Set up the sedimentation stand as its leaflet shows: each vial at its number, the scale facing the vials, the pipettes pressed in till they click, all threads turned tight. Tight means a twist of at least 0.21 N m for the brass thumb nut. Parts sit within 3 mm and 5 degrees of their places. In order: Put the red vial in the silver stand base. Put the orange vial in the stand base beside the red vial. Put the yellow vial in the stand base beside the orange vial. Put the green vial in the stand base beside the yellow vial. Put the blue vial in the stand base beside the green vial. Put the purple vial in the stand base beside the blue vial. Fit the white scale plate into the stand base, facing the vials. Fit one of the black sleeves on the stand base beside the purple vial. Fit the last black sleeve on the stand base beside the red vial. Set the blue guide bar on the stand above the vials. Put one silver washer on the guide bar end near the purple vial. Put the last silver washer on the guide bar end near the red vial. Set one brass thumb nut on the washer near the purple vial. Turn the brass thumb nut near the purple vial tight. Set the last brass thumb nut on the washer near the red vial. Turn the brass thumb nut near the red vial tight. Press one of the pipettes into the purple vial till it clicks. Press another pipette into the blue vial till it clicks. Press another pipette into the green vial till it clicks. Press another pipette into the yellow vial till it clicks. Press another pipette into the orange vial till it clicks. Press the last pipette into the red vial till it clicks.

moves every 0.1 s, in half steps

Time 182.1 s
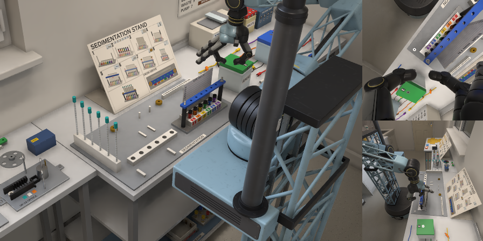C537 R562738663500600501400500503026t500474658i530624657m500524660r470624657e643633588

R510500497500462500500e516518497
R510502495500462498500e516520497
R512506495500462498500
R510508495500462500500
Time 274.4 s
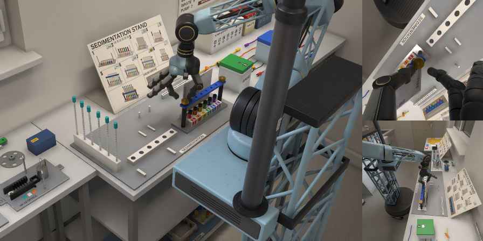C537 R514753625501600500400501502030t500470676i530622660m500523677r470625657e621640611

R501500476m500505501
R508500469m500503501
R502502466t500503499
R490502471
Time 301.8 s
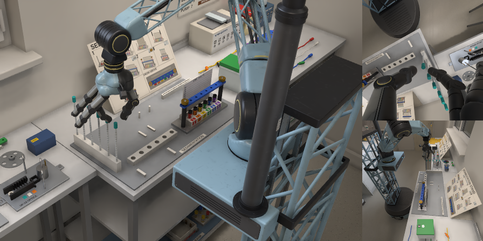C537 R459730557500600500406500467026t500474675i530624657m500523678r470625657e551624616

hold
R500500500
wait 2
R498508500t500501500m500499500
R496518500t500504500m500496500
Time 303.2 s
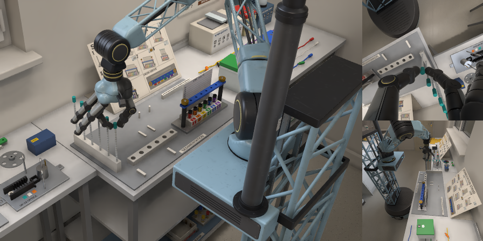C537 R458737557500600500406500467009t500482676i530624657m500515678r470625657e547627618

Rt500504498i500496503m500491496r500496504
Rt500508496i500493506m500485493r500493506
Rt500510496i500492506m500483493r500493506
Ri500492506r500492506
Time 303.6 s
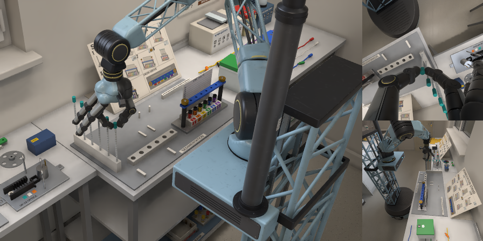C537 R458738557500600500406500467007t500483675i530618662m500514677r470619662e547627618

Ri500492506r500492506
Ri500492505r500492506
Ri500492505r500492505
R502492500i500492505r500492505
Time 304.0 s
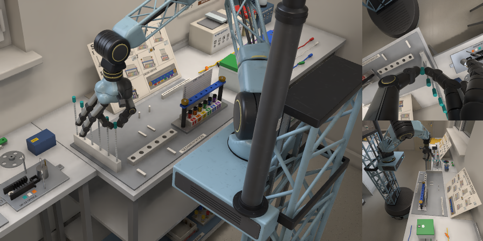C537 R458738557500600500406500467007t500483675i530608669m500513677r470610669e547627618

R502478500i500492505r500493504
R500456500i500492504r500493504
R500438500t500510496i500491504r500494503e523480491
R504432506e529480490
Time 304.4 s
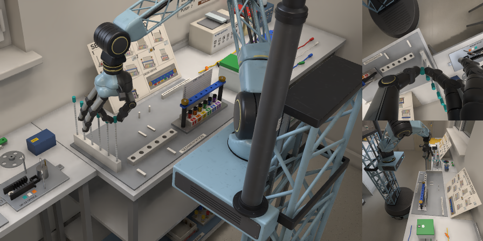C537 R458730556500600500406500467007t500483675i530598674m500513677r470601674e550624616

R511440511500502500500i500496502r500496502e536482492
R526446529500506500500e558484493
R545450549498510500500r500496501e588488495
R564452570498514500500e612492493
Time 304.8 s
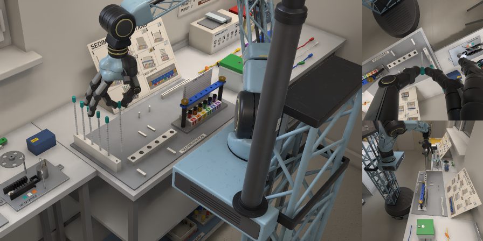C537 R463718562499600500405499470007t500483675i530595676m500513677r470597676e563621615

R575458580500516500500e622498491
R577464582500516500500e621504485
R577466584500516500500e617508481
R577466586500516500500e613510477
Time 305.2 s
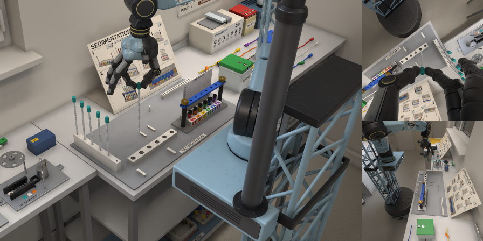C537 R478710579498600500402498481007t500483675i530595676m500513677r470595676e588621612

R577470584500518500500e607512474
R577472584500518498500e601514472
R577474584500516498500e592514469
R579474585502516500500e588514465
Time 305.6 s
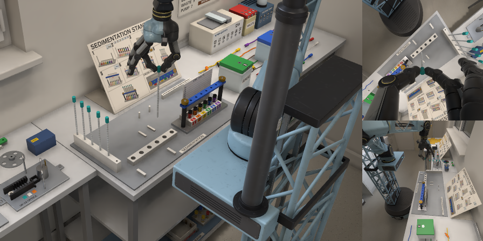C537 R493704596498600499400498493007t500483675i530594676m500513677r470595676e610625607

R579476585502516500500e584514463
R579478585502518500500e576516465
R577480586500518498500e566516466
R577482586500516500500e560516466
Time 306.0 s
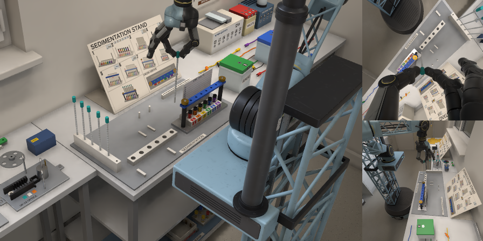C537 R509699613497600500400497505007t500483675i530594676m500513677r470595676e627629600

R579484585502516500500e556514467
R579486585502518500500e550514469
R579490585502518498500e543514473
R579492587502516500500e539516476
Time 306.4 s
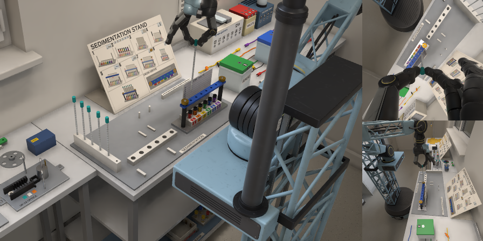C537 R526696631497600500402497517007t500483675i530594676m500513677r470595676e638632594

R579494587502516500500e533514480
R579500585502518500500e529514482
R575506584502518500500e523516487
R569510576502516500500e518518493
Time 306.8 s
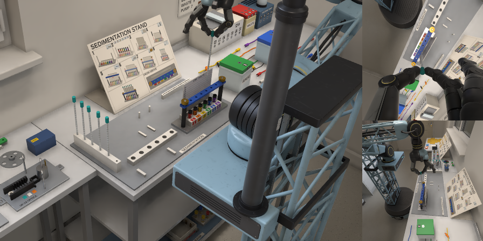C537 R542696649496600500404496529007t500483675i530594676m500513677r470595676e644636590

R558516565502512500500e514516497
R541520546502508498500e510514499
R524526527502504498500
R509522512
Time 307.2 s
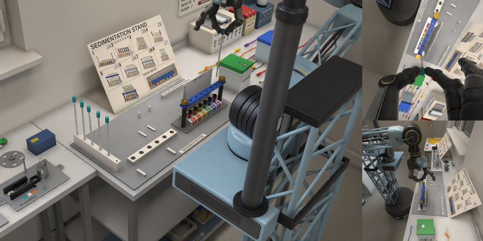C537 R551700659496600501406496535007t500483675i530594676m500513677r470595676e647640590

R502514504502502500500
hold
R498502498500500500500
hold
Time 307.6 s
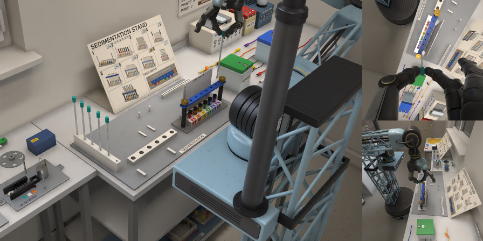C537 R552702659496600501407496536007t500483675i530594676m500513677r470595676e647640590

R498500500
hold
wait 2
R498500498
R496504498500500498500
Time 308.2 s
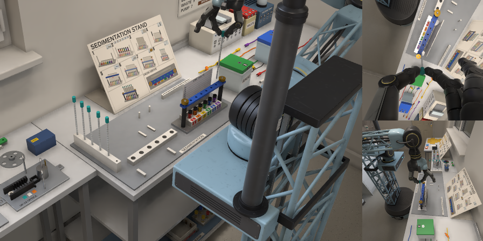C537 R551702659496600501407496535007t500483675i530594676m500513677r470595676e647640590

R496508496
R496508496500500498500
R500508496
R500508496
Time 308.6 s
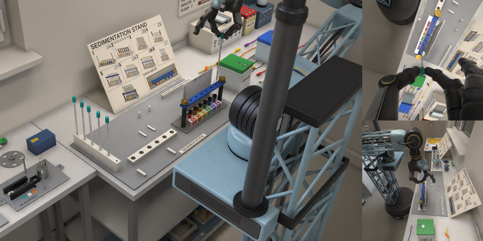C537 R551704659497600501407497535007t500483675i530594676m500513677r470595676e646640590

R500510494
R500510494
R500510496
R500510498
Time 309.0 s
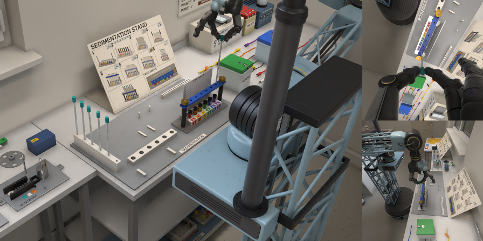C537 R551706658497600501407497535007t500483675i530594676m500513677r470595676e647640590

R500510500
R500510500e502510504
R500510500e502512506
R500510500
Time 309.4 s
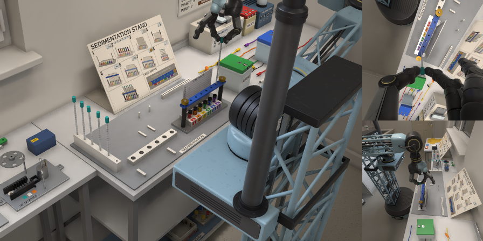C537 R551708658497600501407497535007t500483675i530594676m500513677r470595676e648642591

R500510498
R500510498
R500508500
hold
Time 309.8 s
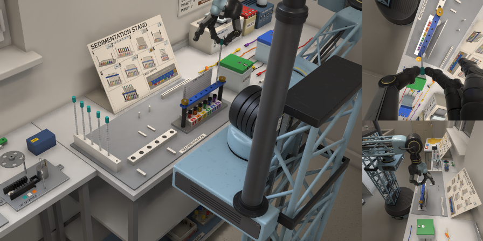C537 R551710658497600501407497535007t500483675i530594676m500513677r470595676e648643591

hold
hold
hold
R500516500t500515493i500501500m500477489r500501500
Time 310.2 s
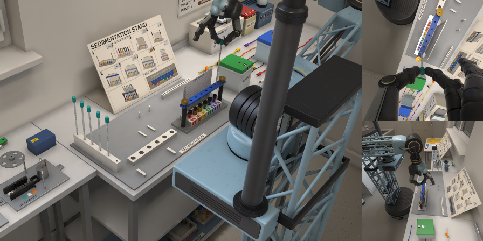C537 R551710658497600501407497535007t500483675i530595676m500513677r470595676e648643591

R500534500t500518492m500474487
R500558500m500473487r500500501e507528510
R500572500i500499500r500499501e507538514
R500574498e507538514
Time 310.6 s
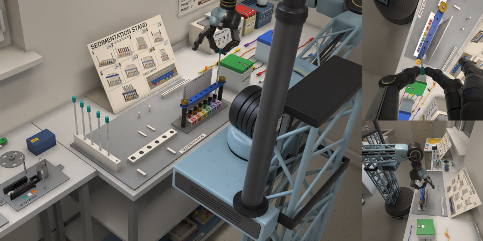C537 R551722658497600501406497535006t500484675i530595676m500513677r470596676e649648593

R500566498e507532510
R500546500e504522506
R500532500e502516504
R500518500e502508502
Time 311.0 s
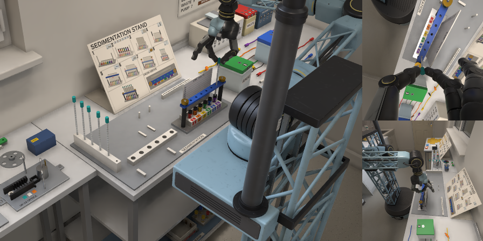C537 R551731658497600501406497535006t500484675i530594676m500513677r470595676e650653594

R500514498e502506502
R500510500e500504502
R500512500e500506502
R500514500
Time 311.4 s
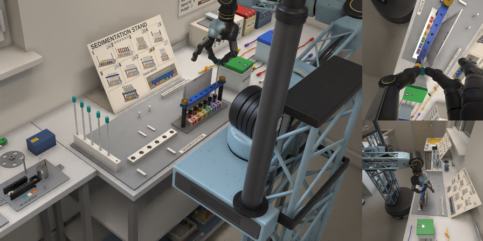C537 R551732658497600501406497535005t500484674i530594676m500513677r470595676e650653595

hold
R502514500
hold
Rm500472486r500499500
R500512500
hold
R500510500t500508497m500485494
R500504500t500501500m500499500
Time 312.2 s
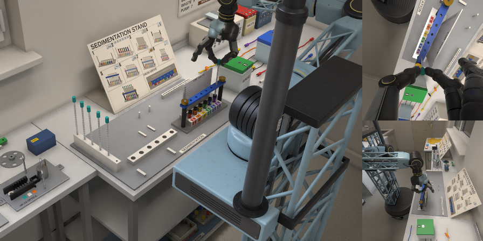C537 R551732658497600501406497535006t500484674i530594676m500514677r470594676e650653595

R500502500500498500500t500499500m500500501
R500500500m500500499
R500498500500498500500t500499499m500500499
R500496500500498500500t500499500i500502499m500500499r500502499
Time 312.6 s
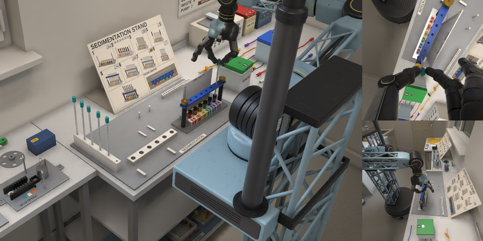C537 R551732658497600501406497534010t500483674i530594676m500516677r470594676e650653594

R500490500t500495500i500504498m500505500r500504498
R500478500500498500500t500490501i500516491m500508500r500517491
R498470498i500520489r500520488e498490498
R496470494t500495501i500516490m500504501r500519488e496492500
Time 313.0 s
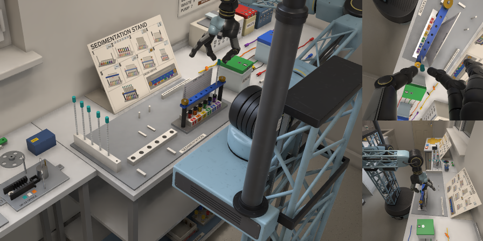C537 R550728658497600501406497533024t500475675i530608669m500523677r470608669e650651594

R483478483498496500500i500512492r500514490e492490502
R464486466500492498500i500510492r500510493e484486509
R441492447500488498500i500508494e477486515
R424494432500486500500i500505496r500502498e469484522
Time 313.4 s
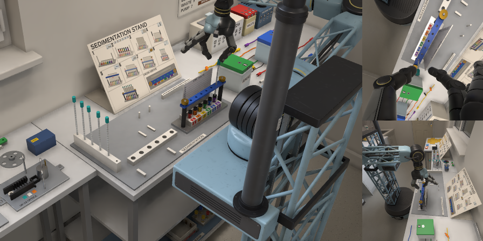C537 R544725651498600501404498528027t500473675i530622659m500524678r470623658e647649595

R417498425498486500500r500501499e464488528
R415498423498484500500r500503498e458486533
R415502423498484500500e454484533
R415500423500484500500r500502498e448486535
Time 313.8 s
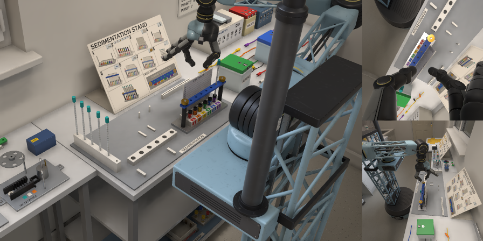C537 R527725636498600501402498518027t500473675i530625657m500524678r470624658e639645601

R415500421500484500500e444488537
R415500423498484500500e438488540
R417502423498484500500e430490542
R417502423498484500500e426490542
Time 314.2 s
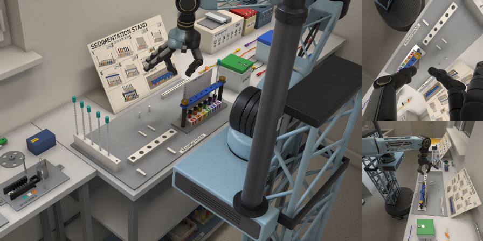C537 R510725620499600500400499507027t500473675i530625657m500524678r470625657e626642609

R415502425500484500500e420488541
R415502423500484500500e412486539
R415502423498484500500e408486535
R417500423498484500500e404488534
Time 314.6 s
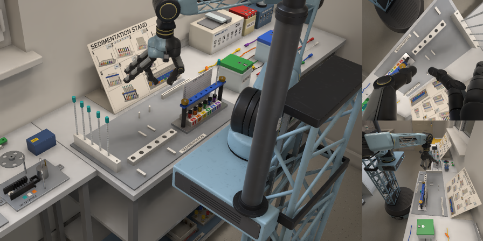C537 R493725604499600501400499495027t500473675i530625657m500524678r470625657e607639617

R417502423498484500500e400492532
R415502423500484500500e395492528
R415502423500484500500e389490523
R415500423500484500500e387494519
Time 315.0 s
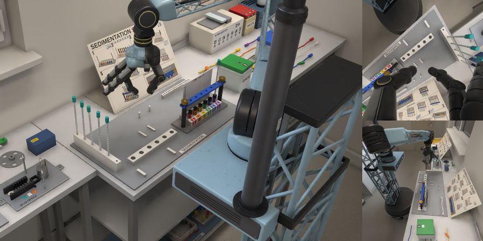C537 R476726588500600501401500484027t500474675i530625657m500524678r470625657e585636622

R417502425498484500500e387496513
R417504425498484502500e386498507
R422504428498484502500e392500502
R432502436500486502500e402504500
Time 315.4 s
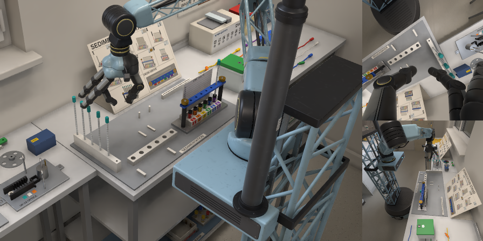C537 R460726573500600500404500473027t500474675i530625657m500524678r470625657e561635623

R445504449500490500500
R458506462500492500500
R475512475
R487520489
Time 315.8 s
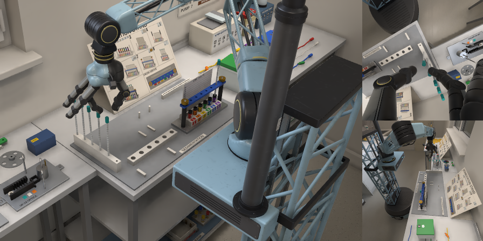C537 R450728564501600501405501467027t500474675i530625657m500524678r470625657e547635622

R498522498
R500516500e500514508
hold
hold
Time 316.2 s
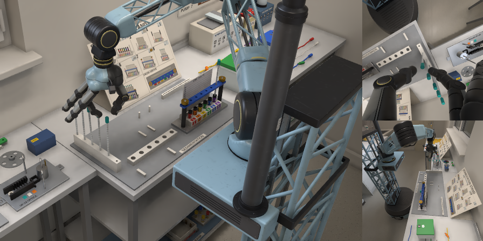C537 R450731564501600500405501467027t500474675i530625657m500524678r470625657e546638623

hold
R500500500
hold
Rt500501500m500498500
R500508500t500504500m500495500
R500516498m500495500
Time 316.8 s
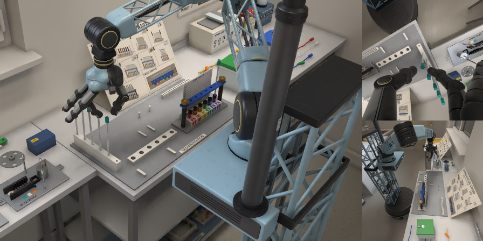C537 R450732564500600500405500467022t500475675i530625657m500521678r470625657e546638623

R500526498t500504501m500495500
R500528498t500504501m500495500
R500524500t500504500m500495500
R500516500t500506500m500495500
